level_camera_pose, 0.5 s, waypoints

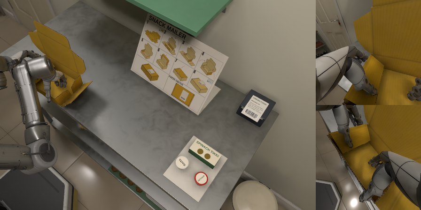R -490 981 683, -19 93 -31, 13 33 93, 104, tips 9 -8 133, 25 113 135, 7 113 136, -11 113 131. L -589 966 821, 45 89 11, 11 6 -99, 100, tips 10 5 134, 24 -111 135, 6 -113 136, -11 -113 132. Base. Camera 1872, 0 85 53, 100 0 0
R377745421481593469513533593104t500500500i500500500m500500500r500500500 L353742455545589511511506401100t500500500i500500500m500500500r500500500 B500500500

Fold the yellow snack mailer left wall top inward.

R378748420480592466513537592103t501503501m498515498 L352744456505594533498533406101t500501500i500499500r500500499
